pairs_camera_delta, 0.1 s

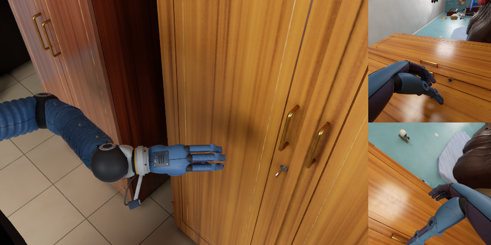R 220 295 473, 25 -78 58, 97 24 -9, 116, tips 15 -27 139, 23 111 142, 6 111 142, -11 111 137. L 63 97 903, 79 5 61, -60 18 78, 38, tips 15 -13 145, 23 -65 142, 6 -67 142, -10 -69 137. Camera 1689, -2 -67 -74

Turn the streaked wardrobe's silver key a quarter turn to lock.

R: position x=+0 y=+0 z=+0 rotation rx=+0.0 ry=+0.1 rz=-0.1 | L: position x=+40 y=+31 z=-7 rotation rx=+18.3 ry=-3.1 rz=+0.3 grip=-2 thumb thumb_x=+0 thumb_y=-4 thumb_z=+0 index index_x=+0 index_y=+1 index_z=+0 middle middle_x=+0 middle_y=+1 middle_z=+0 ring ring_x=+0 ring_y=+0 ring_z=+0
